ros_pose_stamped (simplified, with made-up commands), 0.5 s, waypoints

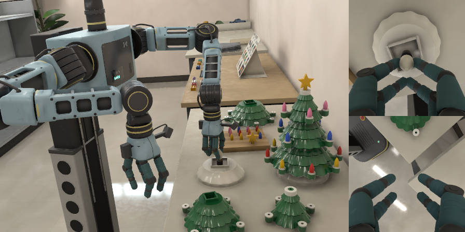R 343 -367 970, 0 0 -100, 87 -50 0, 36, tips 19 -26 131, 19 26 131, -19 26 131, -19 -26 131. L 401 74 845, 0 0 -100, -9 -100 0, 15, tips 19 15 130, 19 -16 131, -19 -5 127, -19 5 127. Base. Camera 687 -1043 1406, -33 88 -33, 94 32 -9
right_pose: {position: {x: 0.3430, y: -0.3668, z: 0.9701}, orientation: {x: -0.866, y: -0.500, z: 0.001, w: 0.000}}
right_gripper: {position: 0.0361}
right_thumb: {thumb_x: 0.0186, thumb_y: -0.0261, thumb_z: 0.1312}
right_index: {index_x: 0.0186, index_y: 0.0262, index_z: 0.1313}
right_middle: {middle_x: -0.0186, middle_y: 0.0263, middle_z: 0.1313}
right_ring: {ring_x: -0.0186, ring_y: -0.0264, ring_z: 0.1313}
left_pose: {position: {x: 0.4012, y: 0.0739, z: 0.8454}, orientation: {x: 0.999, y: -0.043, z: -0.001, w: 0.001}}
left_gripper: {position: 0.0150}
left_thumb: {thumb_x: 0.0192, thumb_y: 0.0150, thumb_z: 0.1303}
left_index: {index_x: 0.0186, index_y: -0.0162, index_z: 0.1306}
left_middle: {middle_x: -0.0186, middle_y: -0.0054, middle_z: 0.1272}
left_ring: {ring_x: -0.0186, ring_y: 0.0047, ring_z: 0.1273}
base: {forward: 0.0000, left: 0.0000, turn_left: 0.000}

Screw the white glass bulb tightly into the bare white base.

right_pose: {position: {x: 0.3429, y: -0.3669, z: 0.9700}, orientation: {x: -0.866, y: -0.500, z: 0.002, w: 0.000}}
right_gripper: {position: 0.0363}
right_thumb: {thumb_x: 0.0186, thumb_y: -0.0261, thumb_z: 0.1311}
right_index: {index_x: 0.0186, index_y: 0.0266, index_z: 0.1313}
right_middle: {middle_x: -0.0186, middle_y: 0.0266, middle_z: 0.1313}
right_ring: {ring_x: -0.0186, ring_y: -0.0266, ring_z: 0.1313}
left_pose: {position: {x: 0.4160, y: 0.0909, z: 0.8456}, orientation: {x: 0.779, y: -0.626, z: -0.001, w: 0.001}}
left_gripper: {position: 0.0003}
left_thumb: {thumb_x: 0.0190, thumb_y: -0.0076, thumb_z: 0.1188}
left_index: {index_x: 0.0186, index_y: 0.0150, index_z: 0.1127}
left_middle: {middle_x: -0.0186, middle_y: 0.0170, middle_z: 0.1122}
left_ring: {ring_x: -0.0186, ring_y: -0.0176, ring_z: 0.1120}
base: {forward: 0.0000, left: -0.0001, turn_left: 0.000}
